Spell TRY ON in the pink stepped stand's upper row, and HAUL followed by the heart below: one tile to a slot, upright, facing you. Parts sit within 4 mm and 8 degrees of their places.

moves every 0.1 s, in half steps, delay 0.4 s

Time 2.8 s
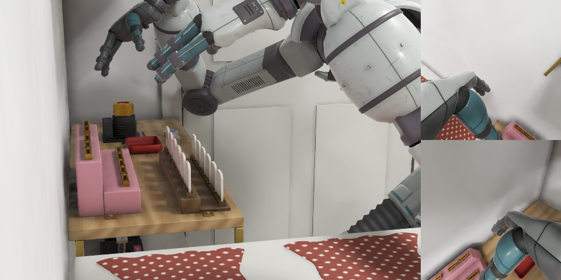C515 R444556679492566425423543546119t521486652i530630654m506630655e494597776 L494536533442559556561487578119t521513652i530370654m506370654e609592500

hold
B495502500
B484507500
B469513500
B457518500
B452520500
B455519499
B464515499
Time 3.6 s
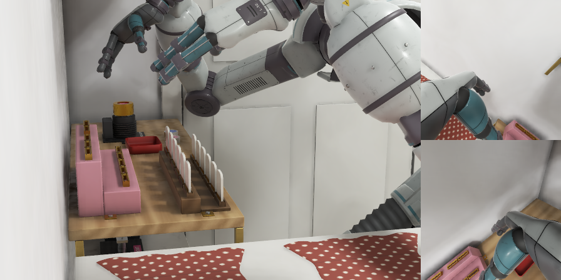C515 R449557678492565425423544546119t521486652i530630654m506630655e500597774 L499537532442560556561487578119t521513652i530370654m506370654e616592498

B479509500
hold
hold
hold
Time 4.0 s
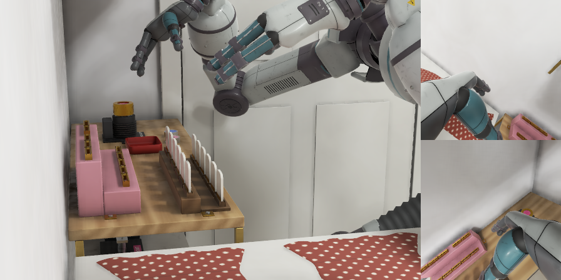C515 R472555673491566425423543547119t521486652i530630654m506630655e521597770 L521536526442559556562487578119t521514652i530370654m506370654e636592493

hold
hold
hold
hold
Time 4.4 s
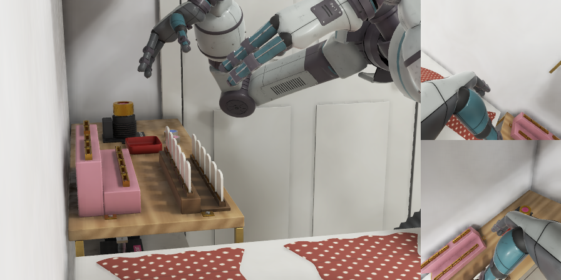C515 R472556672492566425423543547119t521486652i530630654m506630655e522597769 L521537526442560556561487578119t521514652i530370654m506370654e637592492

hold
hold
hold
hold
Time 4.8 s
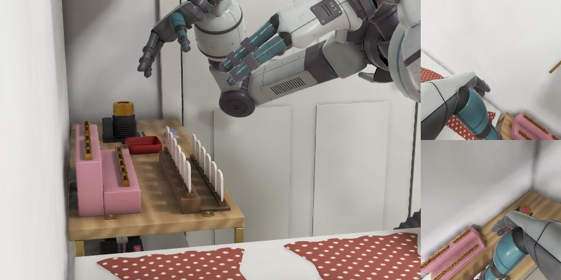C515 R473556672492566425423543546119t521486652i530630654m506630655e522597769 L522536526442559556561487578119t521514652i530370654m506370654e637592492

R500502500 L500502500
Re506498503 Le501502504
hold
Re510494504 Le503498506
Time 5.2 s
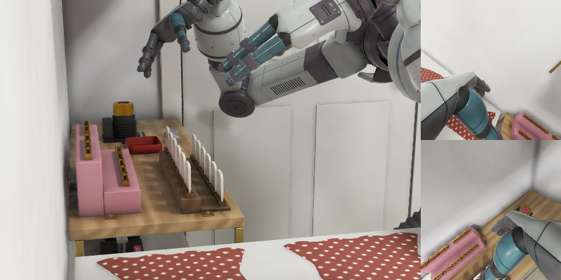C515 R473556672492566425423543546119t521486652i530630654m506630655e522597769 L522536526442559556561487578119t521514652i530370654m506370654e637592492

Re514494506 Le506498509
Re517492506 Le507498510
R500504500e518492507 L500504500e505500511
Re520490509 Le505500511
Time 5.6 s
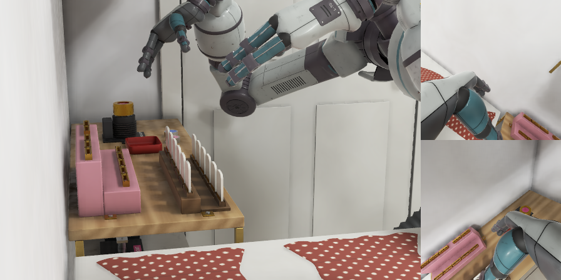C515 R473556672492566425423543547119t521486652i530630654m506630655e523596770 L522537526442559556561487578119t521514652i530370654m506370654e638592493

Re520488509 Le507498513
Re522486509 Le507498516
Re525484509 L500502500e508498517
Re527484510 Le510496519
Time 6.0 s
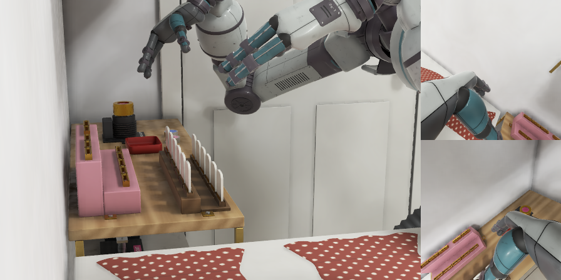C515 R473556672492566425423543546119t521486652i530630654m506630655e527594771 L522537526442559556561487578119t521514652i530370654m506370654e639592495

Re527482510 Le511496520
R500502500e527482510 L500502500e512496521
Re528482509 Le512496521
Re528480509 L501502499e511494523
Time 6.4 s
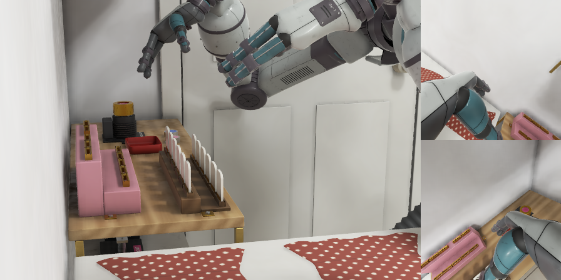C515 R473556672492566425423543546119t521486652i530630654m506630655e532591773 L522537526442559556562487578119t521514652i530370654m506370654e641591499

R500502500e528478509 L501502499e512494524
Re528478509 Le512492524
Re528476509 Le512492524
Re528476509 L500502500e514490526
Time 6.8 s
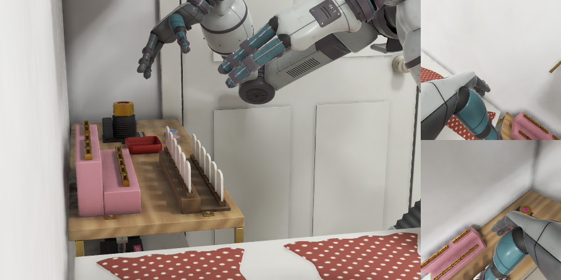C515 R473556672492566425423543546119t521486652i530630654m506630655e538587775 L522537526442559556561487578119t521514652i530370654m506370654e643590504

Re528474509 Le514488526
Re530474508 Le514488526
Re530472508 L501502501e515488527
Re530470508 Le515486527
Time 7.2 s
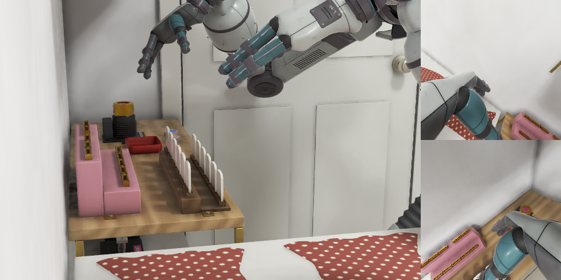C515 R473556672492566425423543546119t521486652i530630654m506630655e544582777 L522537526442559556562487578119t521514652i530370654m506370654e646589509

Re530470508 L501502499499500499500e515486527
Re530470505 Le514484529
Re531468506 Le515484530
Re531466506 Le516482531
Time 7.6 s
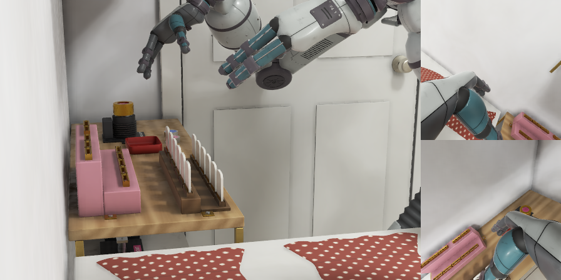C515 R473556672492565425423543546119t521486652i530630654m506630655e550575779 L522537526442559556562487578119t521514652i530370654m506370654e649586515

Re531464506 Le516480531
R500500503e530462505 L501500501e516480531
R500500503e528464503 Le515480530
Re523470500 Le512484524
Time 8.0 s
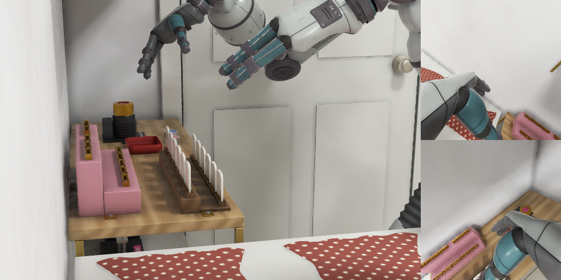C515 R473556672492565425423544546119t521486652i530630654m506630655e557568780 L522537526442559556562487578119t521514652i530370654m506370654e653583522

Re517476500 Le510486519
R501500499e514482500 Le507488513
Re510482499 L501496499e504490510
R500496500 Le503492509
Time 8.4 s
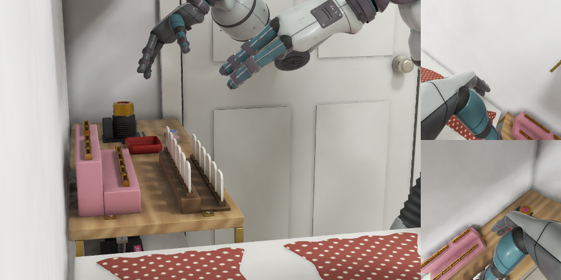C515 R473556672492565425423543546119t521486652i530630654m506630655e563561781 L522537526442559556562487578119t521514652i530370654m506370654e656579528

R499496501 L500496500
hold
hold
L500496500
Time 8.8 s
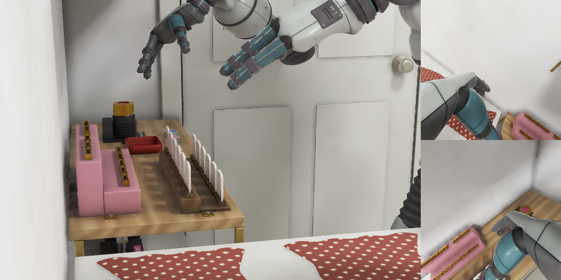C515 R473556672492565425423544546119t521486652i530630654m506630655e566557781 L522537526442559556562487578119t521514652i530370654m506370654e657577531

hold
hold
hold
L500508517501506504500t500497501i500503501m500503500
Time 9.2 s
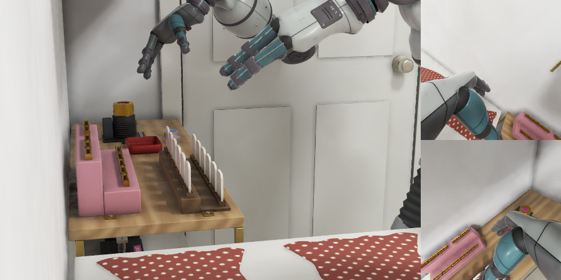C515 R473556672492565425423544546119t521486652i530630654m506630655e566557781 L522537526442560556562487578119t521514652i530370654m506370654e657577531

L498522538501512507500t500494501i500507501m500507500
L499534557501518510500t500491501i500510501m500510500
L497538566503520511500t500489500i500510500m500511500
L496540571503520511500t500489500i500509500m500511500
L493540571501520513500t500489500i500510500m500511500
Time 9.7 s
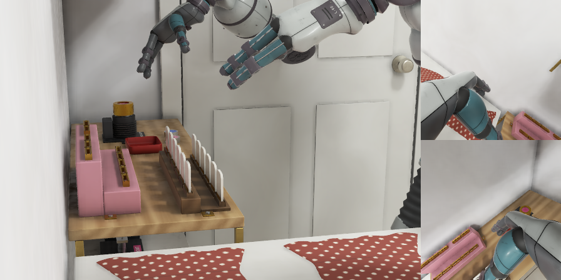C515 R473556672492565425423544546119t521486652i530630654m506630655e566557781 L522538528443558558564488576119t521512652i530372654m506372654e658579534

L490540571500518511500t500490500i500510500m500511500
L489538572500516508500t500489500i500510500m500511500
L487536573500514508500t500489500i500510500m500511500
L485536573497512508500t500489500i500511500m500511500e502518545
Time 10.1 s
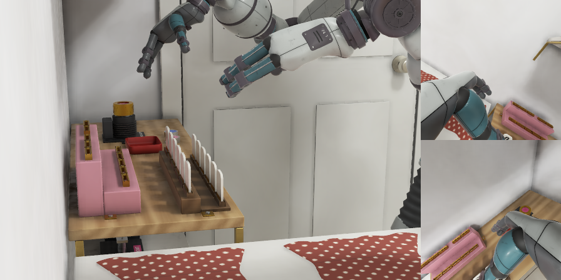C515 R473556672492565425423544546119t521486652i530630654m506630655e566557781 L521546543447554566575493566092t522498653i530386655m506386654e663585543

L482534573496512507500t500490500i500511500m500511500
L482532573497512506500t500491500i500511500m500511500
L482538573499510504500t500491500i500511500m500510500
L479532573496508504500t500491500i500511500m500510500
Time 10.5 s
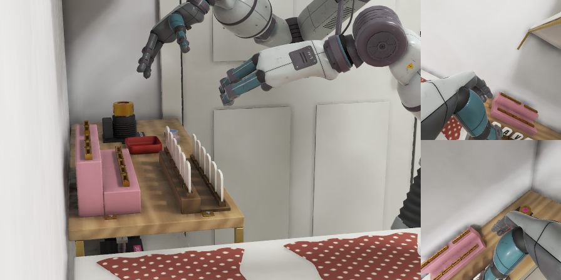C515 R473556672492566425423544546119t521486652i530630654m506630655e566557781 L519554559452551571583499556065t522485653i530399655m506400655e664589552

L476530573494508503500t500490500i500506500m500505500
L476532573494508503500t500491500i500506500m500505500
L476534570494508500500t500499499i500504499m500502499e478516535
L476536570494508500500t501490497i500512497m500506498
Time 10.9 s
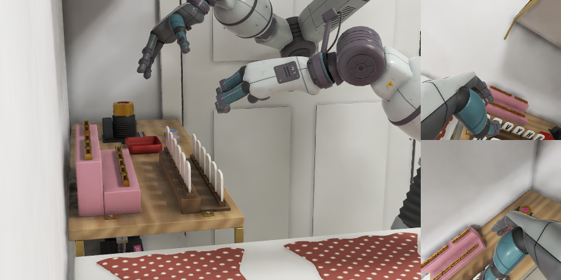C515 R473556672492565425423544546119t521486652i530630654m506630655e566556781 L515562575455551574587504550040t522474653i530413655m506413655e663592559

L475536569494508500500t500499500i500501500m500502500
L475540569494506497500t500498500i500501500m500500501
L475540566493506496500t501489497i500506498m500503499
L475540563493506496500t499501501i500498501m500500501
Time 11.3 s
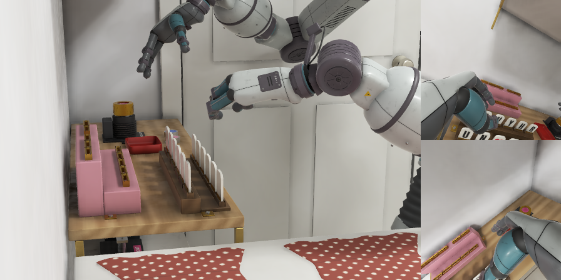C515 R473556672492566425423543546119t521486652i530630654m506630655e566556781 L509569591459554574590507544025t522466653i530421654m506419654e658596566

L478536555494506497500t500497500i500501500m500502500
L484528544497504497500t499506502i500494502m500499501
L491514525497502497500
Lm500499500
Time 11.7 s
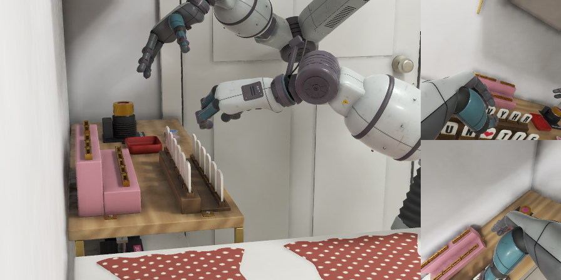C515 R473556672492566425423543546119t521486652i530630654m506630655e566556781 L504577606464558573592507539011t523457651i530428653m506422653e652598573

hold
hold
L496516510501500501500
L490534524501502501500
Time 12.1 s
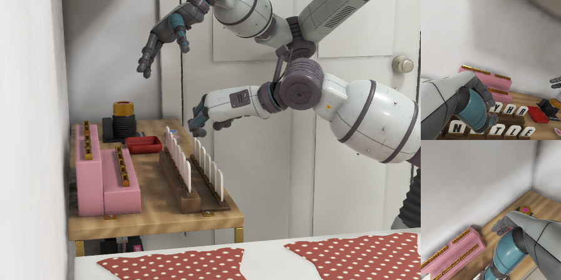C515 R472556672492565425423543546119t521486652i530630654m506630655e566556781 L501582614467561573593506536019t522462653i530422655m506422654e649599575

L489550535501502501500
L489556538
L491556534501500501500
L494546525t500499500i500503500m500501500
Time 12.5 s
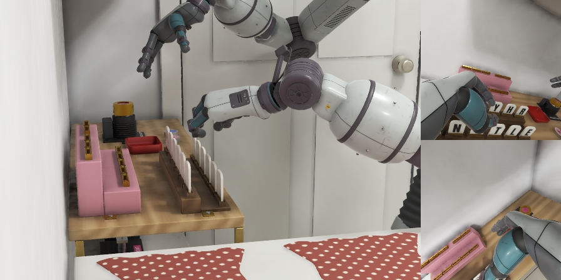C515 R473556672492565425423543546119t521486652i530630654m506630655e566556781 L500585615467560573593507536020t521462653i530422655m506421654e650599577

L497536517i500502499m500501500
L498526513t500494499i500505499m500502500e503500494
L500514506t500498500i500501500m500502500
Lt500498500i500502500m500501500
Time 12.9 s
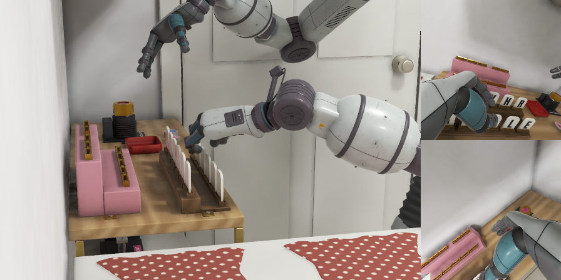C515 R473556672492565425423543546119t521486652i530630654m506630655e566556781 L498596623468559574593507535020t521462653i530422655m506421654e651601582

Lt501494498i500505498m500503499
Lt500499500i500501500m500503500
Lt500498501i500503501m500504500
Li500501501m500504500
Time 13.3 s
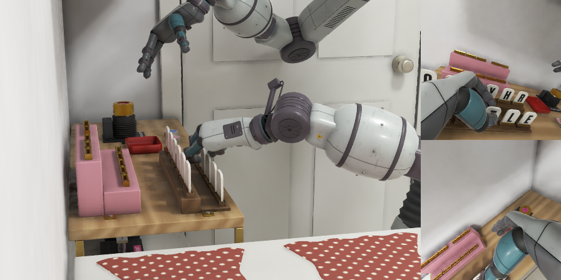C515 R473556672492565425423544546119t521486652i530630654m506630655e566557781 L497601625467559574593507535014t521459653i530425654m506423654e652601581

Lt500498500i500504500m500504500
Lt500495500i500505500m500504500
Lm500504500
Lt499500500i500502500m499500500
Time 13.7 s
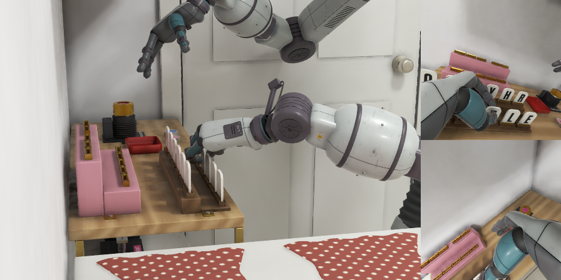C515 R473556672492565425423543546119t521486652i530630654m506630655e566557781 L497601625467559574593507536009t522457653i530428655m506427654e652601582

Lt500495498i500503498m500501499
Lt501489496i500506497m500503498
Lt501486495i500507497m501504498
L500498500t501488496
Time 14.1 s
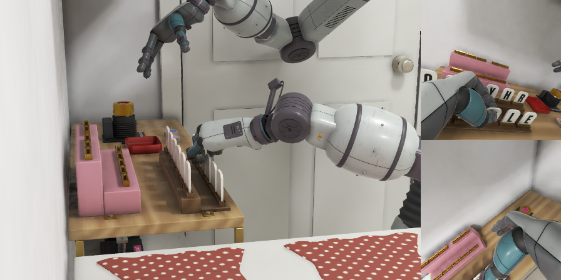C515 R473556672492565425423543546119t521486652i530630654m506630655e566556781 L497601625467559574593507536003t522454654i530432655m506430655e652601582

L500480500t501488496i499508497m500505498
L499458501
L499430501
L496410499
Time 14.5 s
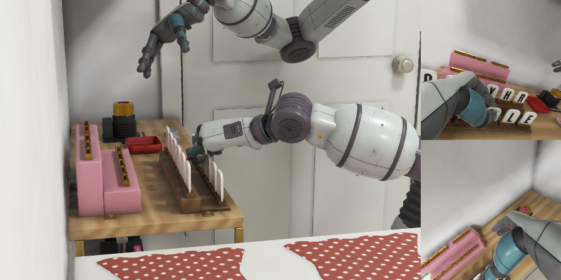C515 R473556672492565425423543546119t521486652i530630654m506630655e566557781 L497601625467559574593507535001t522453653i530433654m506430654e652601582

L486400488
L475406477
L454430455499502501500
L436456437500502503500
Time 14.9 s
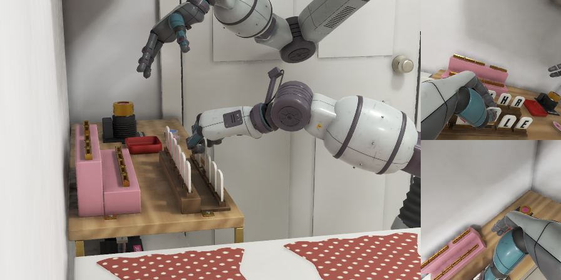C515 R473556672492565425423543546119t521486652i530630654m506630655e566556781 L497589625467559574593507536000t522453653i529433654m505431654e647601582

L428476425501502504500
L426486424500502506500
L425490422499502504500
L425490422499502504500
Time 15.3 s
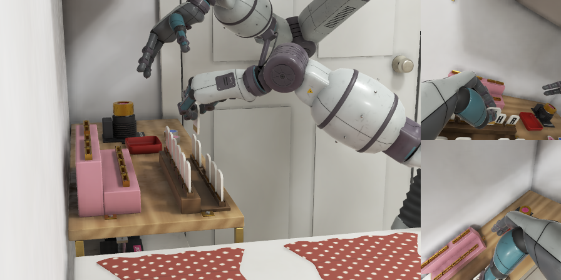C515 R473556672492565425423543546119t521486652i530630654m506630655e566557781 L490572618467559573593508535000t522453653i529433654m505431654e632598574

L425492422500500506500
L425492422e443472472
L425492425499500504500e440470478
L425494428499500504500
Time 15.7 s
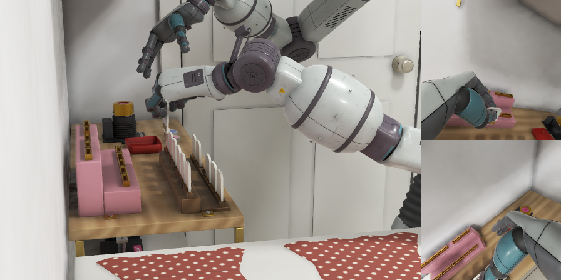C515 R473556672492565425423543546119t521486652i530630654m506630655e566556781 L474569602467559574594511533000t522453653i529433654m505431654e619592562

L423504432499500504500
L426510441
L443512458
L461510474
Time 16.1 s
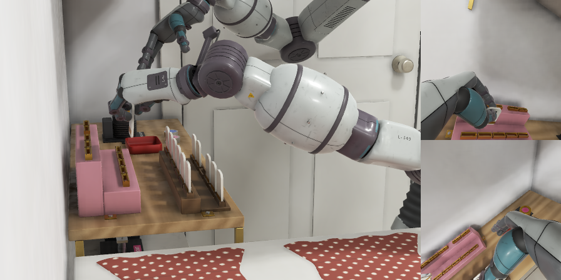C515 R473556672492566425423543546119t521486652i530630654m506630655e566556781 L458567585467558574594514531000t522453653i529433654m505431654e605585556

L482508490
hold
hold
L500500500500498500500
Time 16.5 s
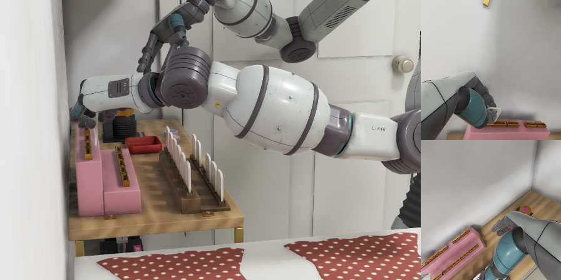C515 R472556672492566425423543546119t521486652i530630654m506630655e566556781 L443569574467557575594515530000t522453653i529433654m505431654e594579554

hold
hold
L500504503499502499500
L500508503497504497500
